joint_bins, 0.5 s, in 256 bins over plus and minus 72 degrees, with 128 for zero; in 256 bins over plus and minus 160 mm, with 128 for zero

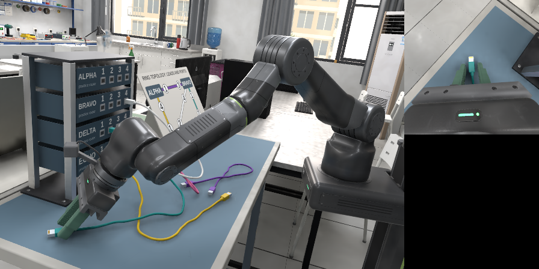R joints -48 74 41 -25 34 29, 706 544 21, 53 23 -81, 54 -83 12, 27. Torso joints 480. Camera 374 1061 414, 15 -94 -29, -98 -18 11

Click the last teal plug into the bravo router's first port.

128 128 128 128 128 128 11 128
